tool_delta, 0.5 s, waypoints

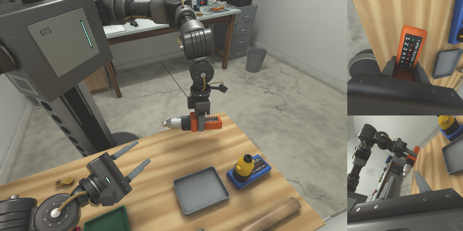R -121 393 258, 63 16 76, 50 67 -55, 50. L 69 478 437, 0 98 -21, 4 -21 -98, 46. Camera 554, -5 70 72, 100 7 0

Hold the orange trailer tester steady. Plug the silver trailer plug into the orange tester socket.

R500500500500500500500 L526500504512493567490
